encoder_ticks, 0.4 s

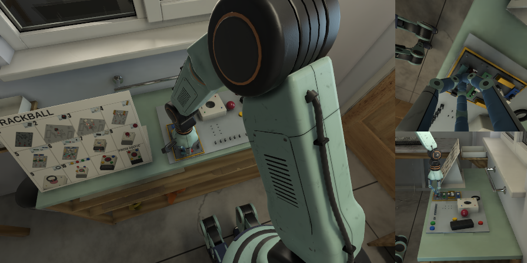R joints -18 26 117 -8 27 25, 381 132 44, -1 0 -100, 100 -1 -1, 0, tips 0 -4 146, 6 5 148, -5 5 148. Torso joints 171. Base. Head -17 57. Camera 47 189 698, 52 -16 -84, -30 -95 0
1845,2340,3380,1963,2360,2327,0,0,-4,146,6,5,148,-5,5,148,171,0,0,2048,1852,2699

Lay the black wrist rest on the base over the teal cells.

1846,2325,3381,1967,2374,2323,15,0,11,137,-16,-9,132,17,-9,131,172,0,0,2048,1852,2699
